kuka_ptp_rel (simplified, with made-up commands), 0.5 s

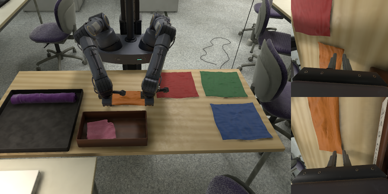R joints -1 76 16 45 -29 92 -69, 556 -110 41, -45 0 -89, 89 0 -45, 18. L joints -5 76 4 44 -18 91 -73, 556 110 41, -45 0 -89, 89 0 -45, 18. Torso joints 473. Base. Camera 1501 57 927, -74 3 -67, 3 100 1

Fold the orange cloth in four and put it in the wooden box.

R: PTP_REL {A1 2.33, A2 -14.17, A3 0.63, A4 23.49, A5 3.52, A6 -17.79, A7 15.91}
R: GRIP(23.1)
L: PTP_REL {A1 -1.76, A2 -5.48, A3 2.03, A4 5.81, A5 -3.21, A6 -5.38, A7 -8.86}
L: GRIP(23.1)
